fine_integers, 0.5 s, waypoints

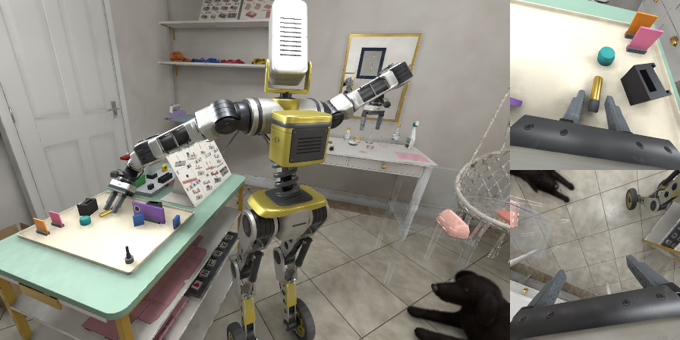R 192 -649 338, 0 0 -100, 0 100 0, 110. L 322 639 20, -46 52 -72, 75 66 0, 38. Base. Camera -682 446 560, 84 -40 -37, -41 -91 4
19216,-64926,33835,5,31412,3,11000,32242,63948,2044,-9923,-21975,-3994,3754,0,0,0

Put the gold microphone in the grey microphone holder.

19219,-64927,33834,5,31414,1,11000,32242,63954,2031,-10026,-21937,-4036,0,-1,-2,3
